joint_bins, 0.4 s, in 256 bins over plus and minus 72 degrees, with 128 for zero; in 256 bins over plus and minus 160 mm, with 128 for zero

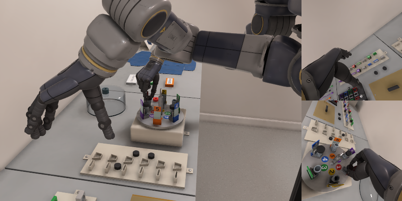R joints 68 54 -74 88 81 -77 -50, 481 -264 142, 0 1 -100, 50 87 1, 8, tips 15 31 124, 15 64 125, 7 45 63, -10 42 56, -22 41 51. L joints -22 91 67 101 -58 -102 -69, 497 343 359, 0 0 -100, -100 0 0, 96, tips 15 12 123, 21 -106 124, 4 -106 125, -13 -107 122, -28 -104 102. Torso joints 696. Base. Camera 302 710 612, 16 -88 -44, -98 -18 1

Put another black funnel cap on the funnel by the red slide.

128 128 128 129 128 128 128 24 127 117 131 126 138 131 128 128 128 128 128 128 128 128 128 128 128 128 128 128 128 128 255 128 128 128 128 128 128 128 128 128 128 128 128 128 128 128 128 128 128 128
